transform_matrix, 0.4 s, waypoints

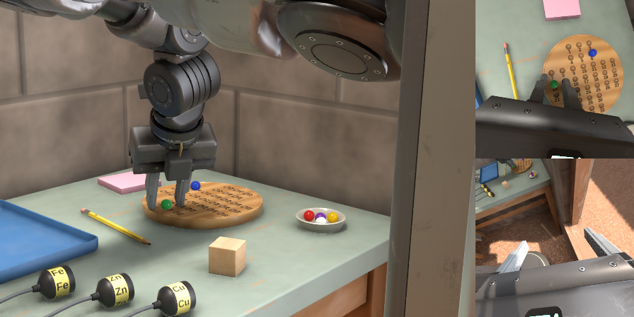R 491 -43 221, 13 75 -65, 99 -16 0, 110. L 358 750 32, 25 41 -88, 86 -51 0, 30. Camera -341 14 360, 73 63 -26, 65 -76 1
right matrix: 0.104 0.986 0.128 0.491 0.643 -0.165 0.748 -0.043 0.759 0.004 -0.652 0.221; gripper: 0.110
left matrix: 0.447 0.860 0.247 0.358 0.754 -0.511 0.414 0.750 0.482 0.001 -0.876 0.032; gripper: 0.030

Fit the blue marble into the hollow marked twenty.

right matrix: 0.104 0.986 0.128 0.491 0.643 -0.165 0.748 -0.043 0.759 0.005 -0.651 0.221
left matrix: 0.449 0.858 0.250 0.375 0.750 -0.514 0.416 0.755 0.485 0.001 -0.874 0.057
